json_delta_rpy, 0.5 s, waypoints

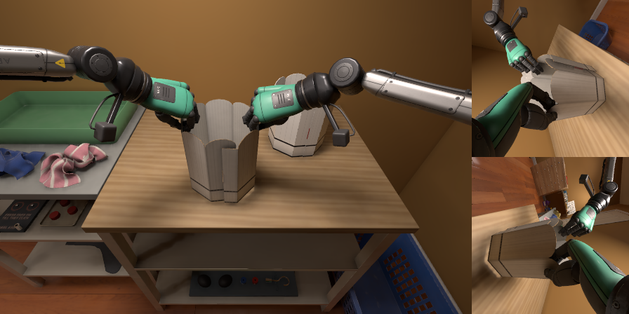R 598 -53 996, 55 22 -80, -22 97 12, 0, tips 15 42 124, 23 54 125, 7 53 125, -10 43 56, -22 41 51. L 585 124 1010, 52 6 -85, -6 100 4, 0, tips 16 -41 124, 24 -53 125, 9 -51 125, -10 -43 56, -22 -42 51. Base. Head 0 36. Camera 135 0 1318, 74 0 -67, 0 -100 0

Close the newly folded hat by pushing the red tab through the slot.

{"right": {"position": {"x": -0.3, "y": 1.4, "z": 0.1}, "rotation": {"roll": 0.0, "pitch": 0.0, "yaw": -1.8}, "thumb": {"thumb_x": 1.5, "thumb_y": 21.4, "thumb_z": -9.7}, "index": {"index_x": -1.9, "index_y": -11.0, "index_z": -4.5}, "middle": {"middle_x": -1.4, "middle_y": -12.7, "middle_z": -7.0}, "ring": {"ring_x": -0.1, "ring_y": 0.2, "ring_z": -0.1}, "little": {"little_x": 0.6, "little_y": -0.4, "little_z": 0.2}}, "left": {"position": {"x": 0.4, "y": 1.7, "z": 0.3}, "rotation": {"roll": 0.0, "pitch": 0.0, "yaw": -2.0}, "thumb": {"thumb_x": 2.3, "thumb_y": -23.0, "thumb_z": -10.2}, "index": {"index_x": -2.1, "index_y": 8.6, "index_z": -3.7}, "middle": {"middle_x": -4.1, "middle_y": 12.7, "middle_z": -7.3}, "ring": {"ring_x": -0.1, "ring_y": -0.3, "ring_z": -0.2}, "little": {"little_x": 0.4, "little_y": 0.0, "little_z": 0.0}}}
